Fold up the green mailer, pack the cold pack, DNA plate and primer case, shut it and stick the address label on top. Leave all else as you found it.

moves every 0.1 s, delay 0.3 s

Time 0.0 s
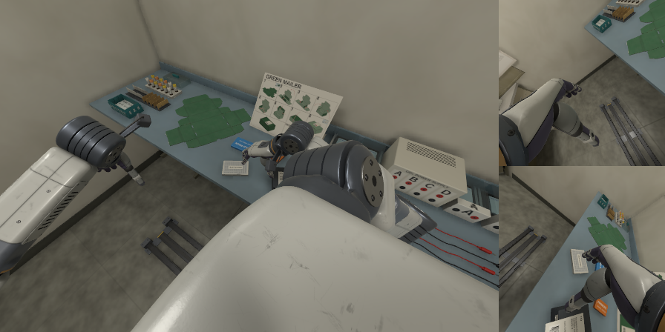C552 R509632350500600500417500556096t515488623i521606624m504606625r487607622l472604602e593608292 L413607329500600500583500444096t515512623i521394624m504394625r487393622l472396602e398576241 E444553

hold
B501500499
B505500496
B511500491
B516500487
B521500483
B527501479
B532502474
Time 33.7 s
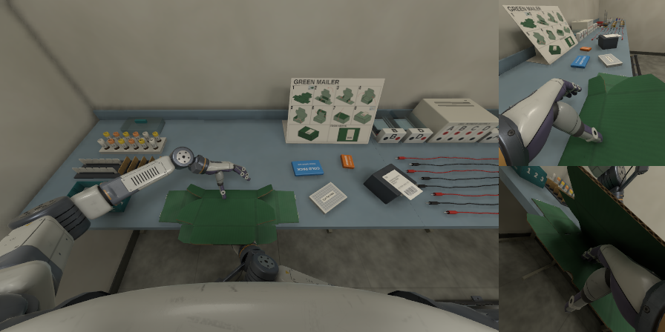C551 R486663303485594529458467585096t515488623i521601625m504605625r487607622l472603603e582635244 L488646344541582461421512440096t523509624i521394624m504394625r488393622l472398603e392599292 E500552

R501504501480500489500i499493501m499493503 Lt483502497
R501508499486500492500i499497500 Lt485503497
Ri500502499 Lt488505497
Ri500506498 Lt489505497
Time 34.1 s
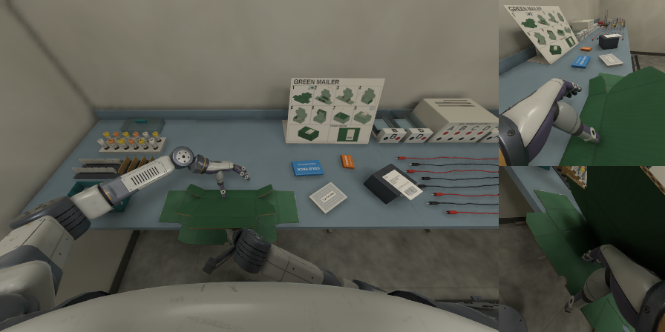C551 R486658303498600503456497590096t515488623i521597627m505605624r487607622l472603603e572636253 L488646344542582461421512440096t517508624i521394624m504394625r488393622l472397603e392599292 E500552

R503513497494500497500i501509498m500494503 Lt490506496
Ri501511497 Lt491507496
Ri501512496 Lt492508496
Ri501509497 Lt491508496
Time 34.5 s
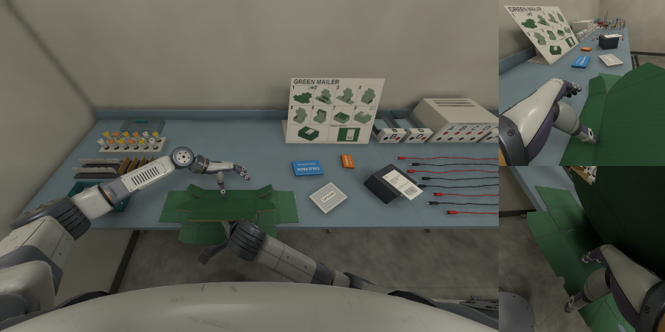C551 R486657303502600496456505589096t515488623i520593628m504606625r487607622l472603603e568637256 L488646344542582461421512440096t512508624i521394624m504394625r488393622l472396602e392600292 E500552

Ri500505498 Lt491509496
Lt493510496
hold
Lt494511495
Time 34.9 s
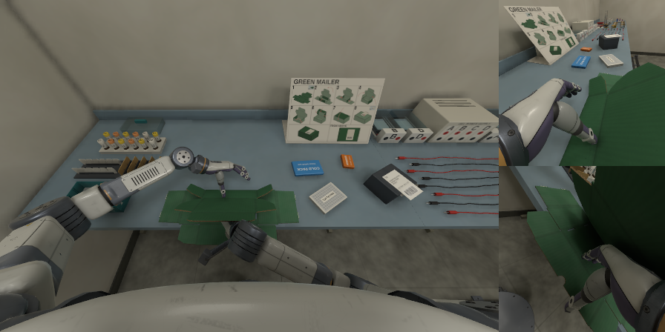C551 R486657303502600496455504589096t515488623i521602625m504607625r487607622l472603603e568637256 L488646344542582462421512440096t512509624i521394624m504394625r488393622l472396602e392600292 E500552

hold
Lt494512495
Lt495512495
Lt495513495
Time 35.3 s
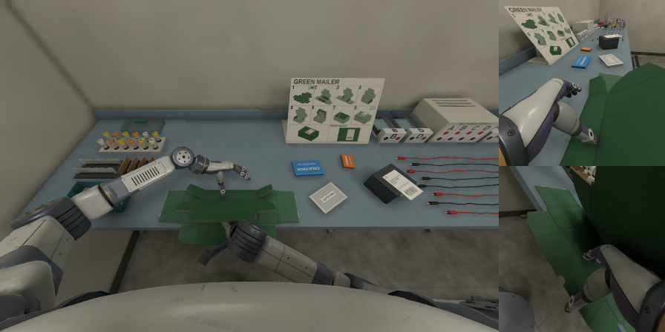C551 R486657303502600496456504589096t515488623i521602625m504607625r487607622l472603603e568637256 L488646344542582462421512440096t513509624i521394624m504394625r488393622l472396602e392600292 E500552

hold
Rm499493503 Lt495513494
Lt496514494
hold
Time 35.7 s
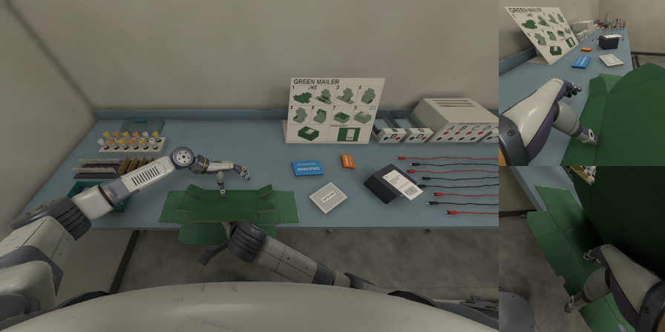C551 R486657303502600496456504589096t515488623i520602625m504607625r487607622l472603603e568637256 L488647344542582462421513440096t513510624i521394624m504394625r488393622l472396602e392600292 E500552

hold
Lt497515494
L493505503
L488498513t497516493
L484493522
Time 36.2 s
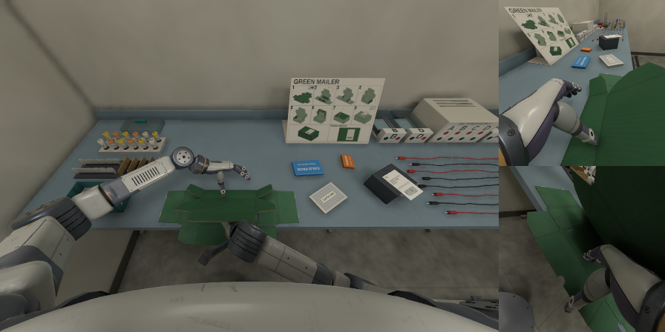C551 R486657303502600496455504589096t515488623i520602625m504606625r487607622l472603603e568637255 L488647344542582462421513440096t514510624i521394624m504394625r488393622l472396602e392600291 E500552

L484491529t499506497
L486493533t500499500
Rm500493502 L490497534t501496502
R503507498 L491498534t503491504
